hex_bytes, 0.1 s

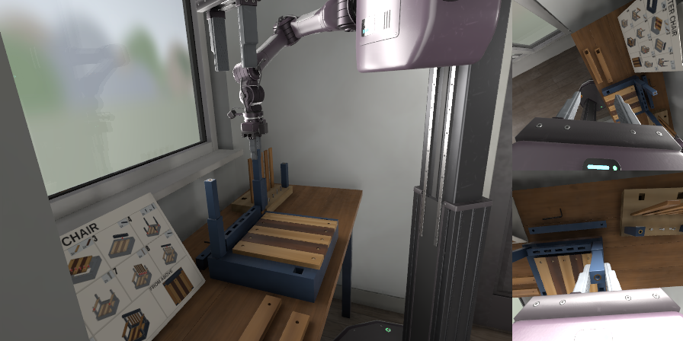R -18 252 1040, 0 100 0, 41 0 91, 24. L -29 -30 461, 0 100 1, -59 0 81, 63. Base. Camera 546, -2 29 96, 100 7 0

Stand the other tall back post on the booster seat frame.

7FA801822800800800FFF8008008008008008006C8800800800
